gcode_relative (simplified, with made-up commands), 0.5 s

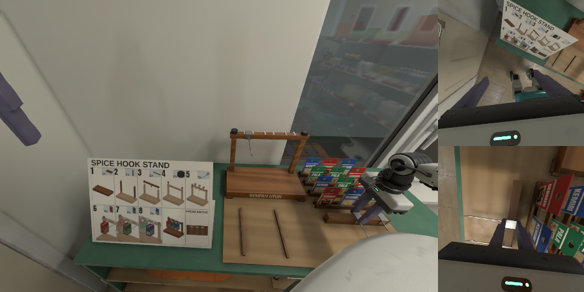R 159 -650 835, 0 0 -100, 84 -54 0, 28. L 414 150 1279, 0 0 -100, 0 -100 0, 128. Base. Head -30 36. Camera 146 -44 1382, 70 -41 -59, -50 -87 0

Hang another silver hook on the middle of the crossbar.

T1 G91 G1 X3.4 Y1.3 Z52.4 A0.0 B0.0 C0.0 S17.7
